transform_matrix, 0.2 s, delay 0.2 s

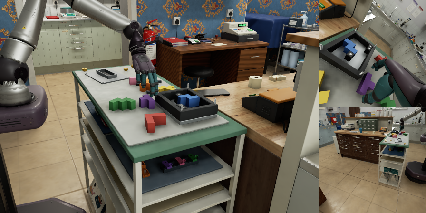R 535 -80 938, 1 0 -100, 10 -100 0, 85, tips 15 -3 125, 24 97 125, 6 97 125, -10 40 66, -22 39 60. Base. Camera 236 -1030 1294, 32 86 -40, 94 -34 2
matrix: 0.995 0.095 0.009 0.535 0.095 -0.995 0.002 -0.080 0.010 -0.001 -1.000 0.938; gripper: 0.085; thumb: 0.015 -0.003 0.125; index: 0.024 0.097 0.125; middle: 0.006 0.097 0.125; ring: -0.010 0.040 0.066; little: -0.022 0.039 0.060
base: 0.000 0.000 0.000

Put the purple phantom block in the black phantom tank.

matrix: 0.995 0.095 0.008 0.533 0.095 -0.995 0.003 -0.080 0.008 -0.002 -1.000 0.932; gripper: 0.084; index: 0.024 0.096 0.125; little: -0.021 0.039 0.060
